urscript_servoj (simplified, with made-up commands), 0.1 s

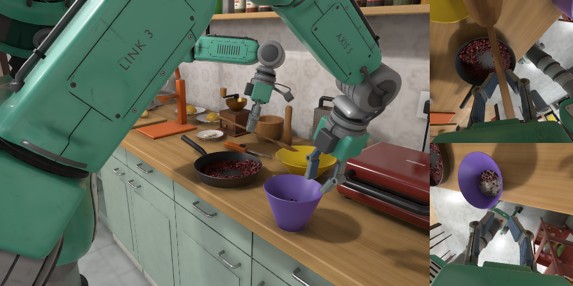R joints 144 -7 12 91 23 -54 -13, 524 -95 171, -8 34 -94, 21 -92 -35, 30. L joints 112 33 68 75 -56 -98 16, 545 269 172, -31 -5 -95, -36 -92 16, 16. Torso joints 292. Base. Camera 140 -589 469, 30 89 -34, 94 -33 -2
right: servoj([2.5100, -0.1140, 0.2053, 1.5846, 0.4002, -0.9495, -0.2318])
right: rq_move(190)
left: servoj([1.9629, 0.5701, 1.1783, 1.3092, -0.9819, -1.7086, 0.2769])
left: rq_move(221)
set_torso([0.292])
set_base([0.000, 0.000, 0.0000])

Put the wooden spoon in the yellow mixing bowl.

right: servoj([2.5445, -0.1005, 0.2008, 1.6153, 0.3943, -0.9636, -0.2360])
left: servoj([1.9248, 0.4710, 1.1326, 1.1318, -1.0716, -1.7060, 0.2049])
left: rq_move(255)
set_base([0.000, 0.000, -0.0002])
